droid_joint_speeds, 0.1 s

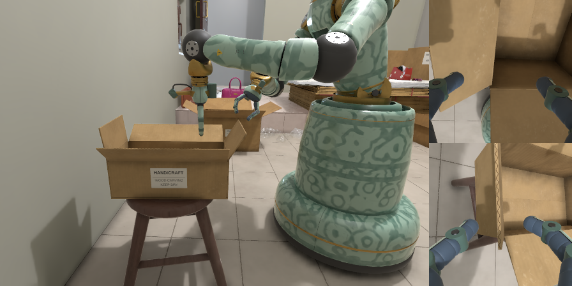R joints 50 11 -65 113 18 -72 61, 399 131 476, 39 56 -73, 86 6 51, 30, tips 0 -21 96, 0 21 96. L joints 63 46 -35 81 63 -96 114, 508 280 474, -1 -13 -99, 11 -99 13, 49, tips 0 30 96, 0 -30 97. Torso joints 5. Camera 459 829 613, 3 -95 -31, -100 -4 2

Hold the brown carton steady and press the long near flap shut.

[0.00, -0.01, 0.00, -0.01, 0.00, 0.00, 0.00, 0.64, 0.000, 0.000, 0.000, 0.000, 0.000, 0.000, -0.12, 0.15, 0.10, -0.07, 0.44, -0.33, -0.33, 0.40, 0.000, 0.000, 0.000, 0.000, 0.000, 0.000, 0.000]
